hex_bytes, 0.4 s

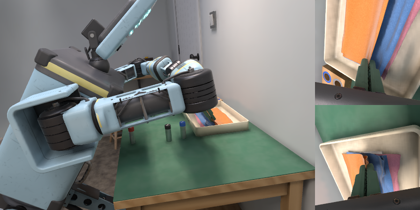R 183 329 876, 48 88 5, -87 48 -7, 2. L 168 330 1083, 48 88 4, -87 48 -7, 2. Base. Camera 1178, -3 27 96, 99 11 0

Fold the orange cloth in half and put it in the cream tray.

7FF8137F9800800800FFF7FC8167FE800800800F3D800800800
